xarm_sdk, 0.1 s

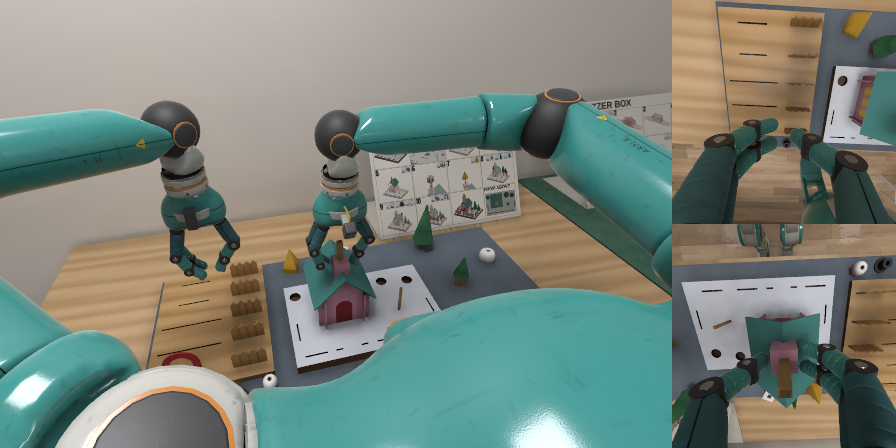R 428 39 989, 1 1 -100, -1 100 1, 33, tips 0 -25 146, 12 25 147, -12 25 147. L 435 260 1021, 0 0 -100, 0 -100 0, 13, tips 0 15 145, 12 -14 147, -12 -14 147. Base. Camera -69 156 1429, 80 -18 -58, -24 -97 -3
right.set_servo_cartesian([428.2, 39.4, 989.3, 179.3, 0.6, -179.6])
right.set_gripper_position(222)
right.move_thumb(0.0, -25.2, 145.8)
right.move_index(11.5, 24.9, 146.7)
right.move_middle(-11.5, 24.7, 147.2)
left.set_servo_cartesian([435.2, 260.0, 1020.6, -180.0, 0.0, -0.2])
left.set_gripper_position(85)
left.move_thumb(0.0, 15.4, 145.5)
left.move_index(11.5, -14.4, 147.1)
left.move_middle(-11.5, -14.2, 146.8)
base.move(0.0, 0.0, 0.0)

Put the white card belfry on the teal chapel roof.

right.set_servo_cartesian([428.2, 39.4, 989.4, 179.3, 0.6, -179.6])
right.set_gripper_position(254)
right.move_thumb(0.0, -28.3, 145.8)
right.move_index(11.5, 26.4, 146.6)
right.move_middle(-11.5, 27.2, 147.1)
left.set_servo_cartesian([435.2, 260.0, 1020.7, -180.0, 0.0, -0.2])
left.move_thumb(0.0, 15.5, 145.5)
left.move_index(11.5, -15.0, 147.1)
left.move_middle(-11.5, -14.3, 146.7)
